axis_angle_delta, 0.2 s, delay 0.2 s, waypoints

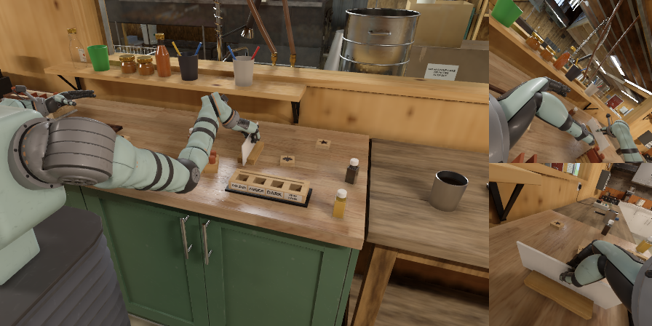R 657 -368 975, 50 0 -87, 1 -100 0, 0, tips 12 30 105, 17 41 105, 3 43 105. L 490 160 1126, 10 -99 5, -99 -10 -1, 81, tips 13 10 103, 18 -89 104, 3 -89 105. Base. Camera -340 -650 1494, 82 25 -51, 29 -96 0

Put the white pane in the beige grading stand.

right position: 0.0 0.0 2.5; rotation: 0.04 -0.19 0.98 0.9; thumb: 0.2 1.4 -0.5; index: 0.0 -0.6 -0.3; middle: 0.0 -0.2 -0.2
left position: 0.0 0.0 0.0; rotation: 0.38 -0.85 0.36 0.1
base: 0.0 0.0 0.0
